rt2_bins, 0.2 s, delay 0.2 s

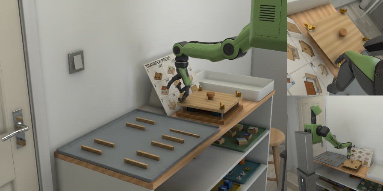R 642 -145 116, 53 30 -79, -70 -36 -61, 46, tips 15 8 124, 22 98 126, 6 40 64, -13 92 121. Base. Camera -666 1392 766, 67 -67 -31, -72 -70 -2

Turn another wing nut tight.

0 128 125 128 128 129 111 138 128 128 128 129 135 126 128 128 128 129 130 127 128 128 128
